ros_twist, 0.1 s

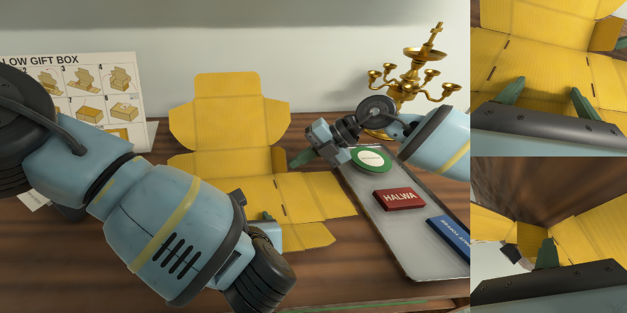R 586 -224 59, 18 64 -75, -41 -64 -65, 0. L 467 -68 18, 79 -7 -61, -9 -100 0, 90. Base. Head -8 41. Camera 218 -12 428, 74 -11 -66, -14 -99 0

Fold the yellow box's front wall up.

right_twist: {linear: {x: -0.122, y: -0.011, z: 0.150}, angular: {x: -0.15, y: 0.20, z: -0.27}}
right_gripper: {position: 0.020}
left_twist: {linear: {x: 0.000, y: 0.000, z: 0.000}, angular: {x: 0.00, y: 0.00, z: 0.00}}
left_gripper: {position: 0.090}
cmd_vel: {linear: {x: 0.000, y: 0.000}, angular: {z: 0.00}}
head: {pan: 0.00, tilt: 0.00}
